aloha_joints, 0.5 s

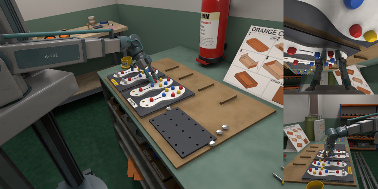R joints -74 78 76 76 -31 -75 87, 328 564 55, 50 -5 -87, 10 100 0, 26. Torso joints 706. Base. Camera 740 -208 525, -46 70 -54, 87 47 -12
[-1.292, 1.367, 0.076, 0.076, -0.534, -1.305, 1.519, 0.27, 0.706, 0.000, 0.000, 0.000]

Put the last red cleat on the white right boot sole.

[-1.222, 1.416, 0.078, 0.078, -0.330, -1.347, 1.383, 0.27, 0.706, 0.000, 0.000, 0.000]
